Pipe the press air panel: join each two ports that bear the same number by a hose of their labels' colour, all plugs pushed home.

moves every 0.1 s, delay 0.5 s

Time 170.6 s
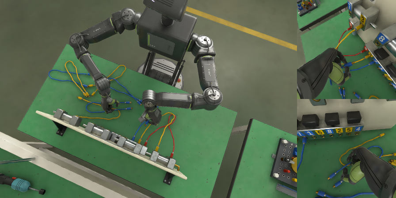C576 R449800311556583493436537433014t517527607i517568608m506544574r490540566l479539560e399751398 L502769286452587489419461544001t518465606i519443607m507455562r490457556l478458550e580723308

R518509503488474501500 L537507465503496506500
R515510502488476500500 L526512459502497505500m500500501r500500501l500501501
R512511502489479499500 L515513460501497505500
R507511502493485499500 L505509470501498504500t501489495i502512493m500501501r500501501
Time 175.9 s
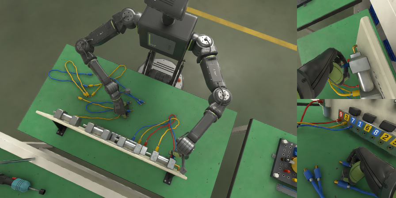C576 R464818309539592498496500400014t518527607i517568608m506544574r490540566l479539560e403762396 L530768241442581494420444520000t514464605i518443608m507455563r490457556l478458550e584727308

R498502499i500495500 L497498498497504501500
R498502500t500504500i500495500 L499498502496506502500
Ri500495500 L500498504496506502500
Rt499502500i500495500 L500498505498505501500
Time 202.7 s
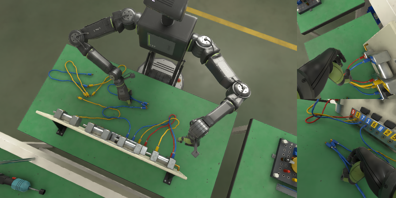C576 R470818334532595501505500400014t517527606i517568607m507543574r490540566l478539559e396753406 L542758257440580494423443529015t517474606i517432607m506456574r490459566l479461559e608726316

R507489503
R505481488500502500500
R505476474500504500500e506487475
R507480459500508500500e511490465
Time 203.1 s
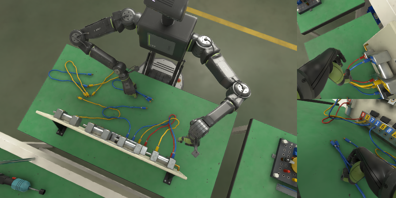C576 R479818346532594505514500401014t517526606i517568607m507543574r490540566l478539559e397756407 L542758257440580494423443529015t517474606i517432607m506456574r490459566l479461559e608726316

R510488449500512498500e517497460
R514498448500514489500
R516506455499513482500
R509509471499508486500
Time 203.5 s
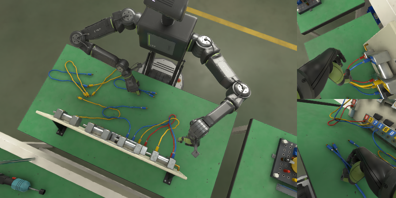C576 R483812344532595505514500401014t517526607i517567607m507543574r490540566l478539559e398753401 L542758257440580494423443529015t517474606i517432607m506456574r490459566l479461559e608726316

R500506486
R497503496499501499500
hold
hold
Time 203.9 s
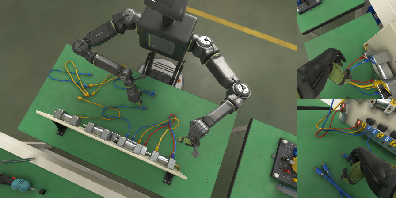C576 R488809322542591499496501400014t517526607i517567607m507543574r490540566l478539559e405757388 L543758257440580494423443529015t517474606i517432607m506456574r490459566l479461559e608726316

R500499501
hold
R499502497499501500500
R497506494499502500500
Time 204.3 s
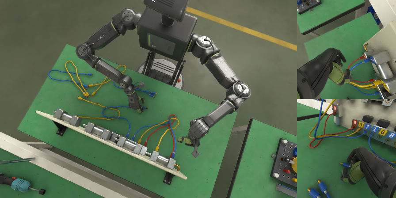C576 R489811316550587496492501400014t517526607i517567607m507543574r490540566l478539559e406759388 L542758257440580494423443529015t517474606i517432607m506456574r490459566l479461559e608726316

R498510496
R499511500
R500509501
R500507501
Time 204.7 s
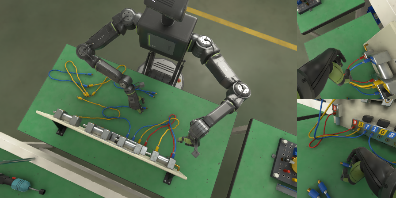C576 R489812315550587495491500400014t517526607i517567607m507543574r490540566l478539559e407760387 L542758257440580494423443529015t517474606i517432607m506456574r490459566l479461559e608726316

R500504501
hold
hold
R499499497
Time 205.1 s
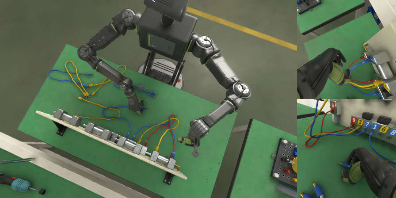C576 R489817314550587495490500401014t517526607i517567607m507543574r490540566l478539559e407763388 L542758257440580494423443529015t517474606i517432607m506456574r490459566l479461559e608726316

R499499493
R499500491r500501500
R499501491
R498502491
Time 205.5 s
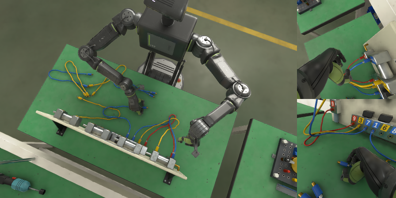C576 R489818314550587495490500401014t517526606i517567607m507543574r490540566l478539559e408764388 L542758257440580494423443529015t517474606i517432607m506456574r490459566l479461559e608726316

R499503493t499501500
R499503496i500501500r499500500
hold
Rt498500500
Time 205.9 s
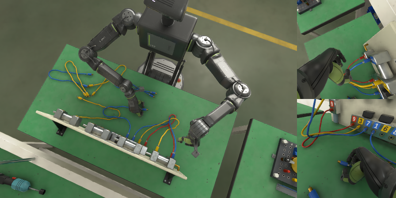C576 R489818310550587495490500401014t518526606i517567607m507543574r490540566l478539559e409763385 L542758257440580494423443529015t517474606i517432607m506456574r490459566l479461559e608726316

Ri500501501
hold
R499499502
R500495502t497500501
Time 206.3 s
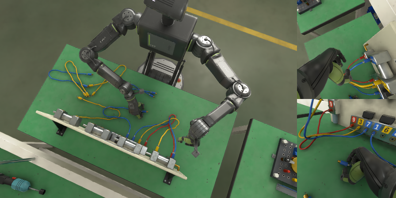C576 R489818308550587495490500401014t518526606i517567607m507543574r490540566l478539559e410763384 L542758257440580494423443529015t517474606i517432607m506456574r490459566l479461559e608726316

R501495501t498500501r501500500
R502498501t500500501
R501501501
R500503501t502500500i500499500
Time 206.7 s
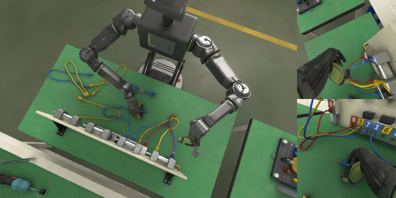C576 R489818308550587495490500401014t517526606i517568608m507543574r489540566l478539559e410763384 L542758257440580494423443529015t517474606i517432607m506456574r490459566l479461559e608726316

hold
R500501502
hold
hold
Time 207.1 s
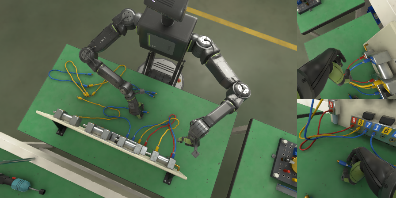C576 R489817307550587495490500401014t516526607i517568608m507543574r490540566l478539559e410762384 L542758257440580494423443529015t517474606i517432607m506456574r490459566l479461559e608726316

hold
R502494501500500502500
R503489501501500504500t499500500
R505490500501500506500
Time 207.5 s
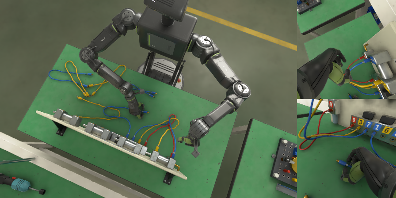C576 R489818307550587495490500401014t518527606i517567608m507543574r490540566l478539559e410763384 L542758257440580494423443529015t517474606i517432607m506456574r490459566l479461559e608726316

R506496500501500507500
R505504500500500506500
R503509501500500504500
R501507502
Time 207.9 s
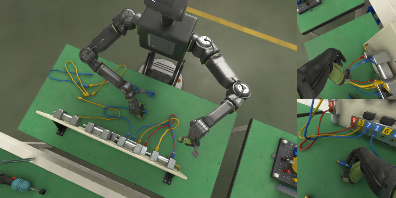C576 R490816307547588495490500401014t518526607i517567608m507543574r490540566l478539559e411761382 L542758257440580494423443529015t517474606i517432607m506456574r490459566l479461559e608726316

R500502501
R499500501
hold
R499500501500501500500t501505500i501495500
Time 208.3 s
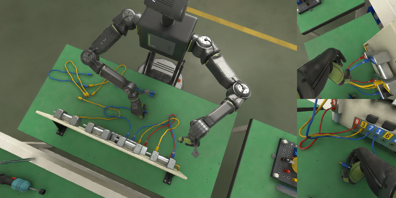C576 R492817307540592496490500401014t517527606i517567608m507543574r490540566l478539559e414761378 L543758257440580494423443529015t517474606i517432607m506456574r490459566l479461559e608726316

R499500501500504500500
R500501502500506500500i500495500
Ri500495500
Ri500495500
Rt500502500i501495500
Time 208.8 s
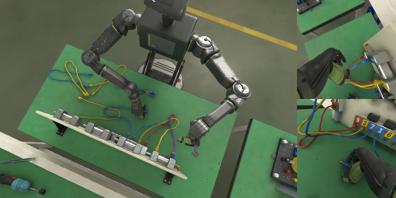C576 R492818307539592496489500401012t517527606i518566608m507543574r490540566l478539559e414761378 L543758257440580494423443529015t517474606i517432607m506456574r490459566l479461559e608726316

Rt500503500i500499500
Rt500508497i501493496m500500499r500500499
Rt501516491i503485490m500500497r500500497l501500498
Rt503522485i505479484
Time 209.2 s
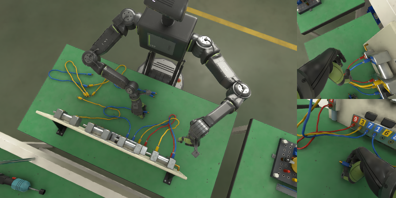C576 R492818307539592494484500401004t518532606i518559608m507543574r490540566l478539559e414762378 L542758257440580494423443529015t517474606i517432607m506456574r490459566l479461559e608726316

R499500501t503521487i505480486m500500497r500500497l501501497
R499499501t503522487i505478486m500500497r500500497
R499494501m500500497l500500498
R500487501500502500500i505478485m500500497r500500497l500500498
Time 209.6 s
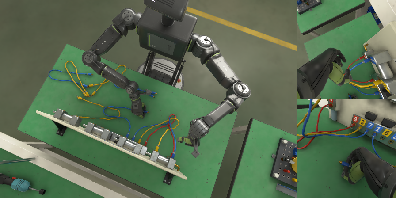C576 R492818307539592494484500401001t518534605i519557607m507543573r490540565l478539559e414763378 L542758257440580494423443529015t517474606i517432607m506456574r490459566l479461559e608726316

R500477501503509499500t502520487i505480485m500500497l500500498
R500471502506517499500t501516490i504483488m500500497r499500497l500501498
R497467501508523498500t501512493i503487492m500500497l500501498
R493467500508526497500t501513492i503486491m500500497r500501497l500501498
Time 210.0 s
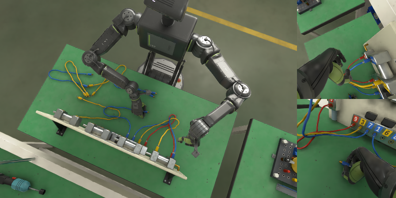C576 R492818307539592494484501401000t518535606i518557608m507543569r491540561l479540555e414762378 L542758257440580494423443529015t517474606i517432607m506456574r490459566l479461559e608726316

R487469498508526497500t502516491i504484490m500501498l500501498e507482488
R482472496508526496500t502518489i504482488r500501499
R478474495508527495500m500501499r499502499
R476476495507527494500t501513493i503486492m500501498l500501499
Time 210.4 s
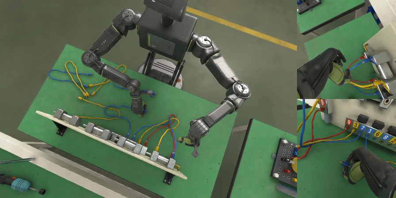C576 R491806307539592492462508408000t518535606i518557608m507543565r490540558l478541553e416758374 L542758257440580494423443529015t517474606i517432607m506456574r490459566l479461559e608726316

R475477494506526494500t501510495i502490494
R474478494506526493500m500501500
R474478493505526492500m500500501l500499500
R473479493504527492500
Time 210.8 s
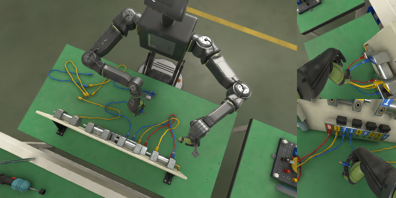C576 R484794305541590487430522432001t518535606i519557608m507544563r490542556l478542551e418751371 L542758257440580494423443529015t517474606i517432607m506456574r490459566l479461559e608725316

R473480493503527492500
R473480492503527492500
R474481491502526492500e500487499
R475482490501526491500e499484500
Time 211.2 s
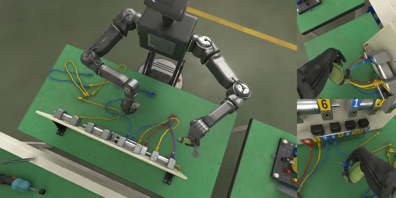C576 R473784302544587478413535466002t518534606i518557608m507545562r490543555l478543550e418747370 L542758257440580494423443529015t517474606i517432607m506456574r490459566l479461559e608725316

R476483488499525491500e500487499
R479486488499522493500
R484490489499515495500i502489493
R490494492499508498500
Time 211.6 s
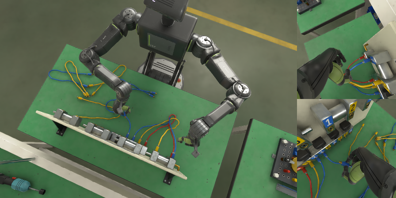C576 R462776297542583464412547504002t518534606i518557608m507545562r490543555l477542550e418743370 L542758257440580494423443529015t517474606i517432607m506456574r490459566l479461559e608725316

R495497495
R498498498
R499499500
R499499500
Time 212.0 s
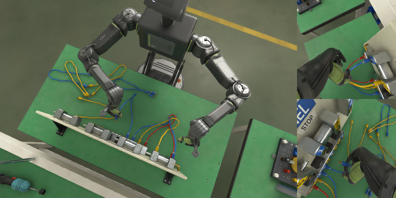C576 R453770291538578450423556530002t518534606i518557608m507545562r490543555l477542550e418739370 L542758257440580494423443529015t517474606i517432607m506456574r490459566l479461559e608726316

R499499501
R499499501500500499500
hold
hold
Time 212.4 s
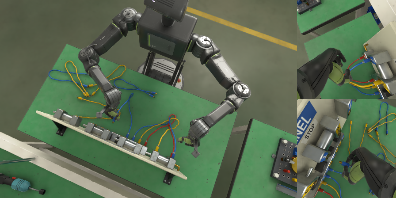C576 R452770289536578449424556532002t518534606i518557608m507545562r490543555l477542550e419738369 L542758257440580494423443529015t517474606i517432607m506456574r490459566l479461559e608726316

R500499502
hold
R500499503
hold
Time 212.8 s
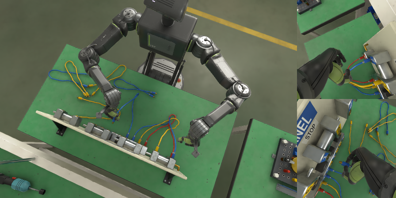C576 R451770289537578449424557532002t518534606i519557608m507545562r490543555l477542550e419738369 L542758257440580494423443529015t517474606i517432607m506456574r490459566l479461559e608726316

hold
hold
hold
hold
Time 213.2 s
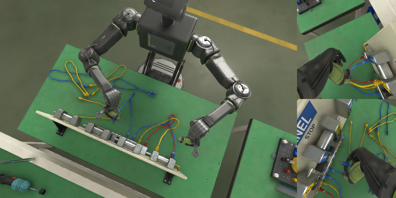C576 R452770289537578449424557532002t518534606i519557608m507545562r490543555l477542550e419738369 L542758257440580494423443529015t517474606i517432607m506456574r490459566l479461559e608726316

hold
hold
hold
hold
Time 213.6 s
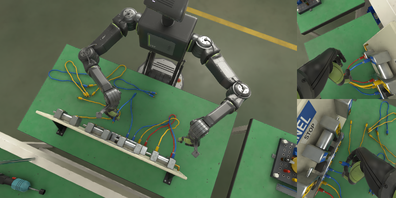C576 R452770289537578449424557532002t518534606i519557608m507545562r490543555l477542550e419738369 L542758257440580494423443529015t517474606i517432607m506456574r490459566l479461559e608726316

hold
hold
hold
R497497495500501500500
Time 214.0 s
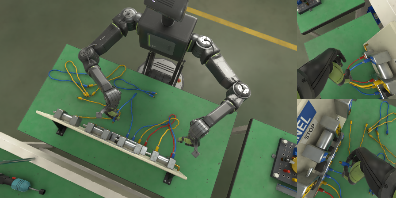C576 R452770289537578449424557532002t518534606i519557608m507545562r490543555l477542550e419738369 L542758257440580494423443529015t517474606i517432607m506456574r490459566l479461559e608726316

R494496488501502500500
R492496484501502500500
R492497485501502500500
R494498488
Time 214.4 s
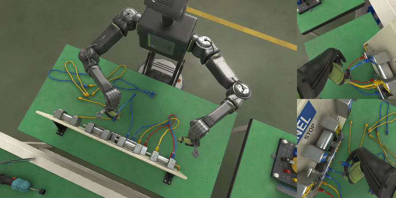C576 R452770289537578449424557532002t518534606i519557608m507545562r490543555l477542550e419738369 L542758257440580494423443529015t517474606i517432607m506456574r490459566l479461559e608726316

R495498491
R495499493
R496499494
R498499497
